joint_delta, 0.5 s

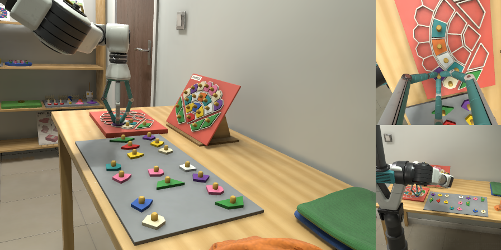R joints 55 19 -77 90 57 -91 115, 557 -13 818, -1 0 -100, 67 -75 0, 8, tips 0 -8 200, 10 6 199, -9 6 199. Torso joints 448. Base. Camera 193 -1096 1125, 50 82 -26, 86 -50 6

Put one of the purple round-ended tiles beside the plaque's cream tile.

R499500500498499502499506t500496500i503502500m497502500 B500500500
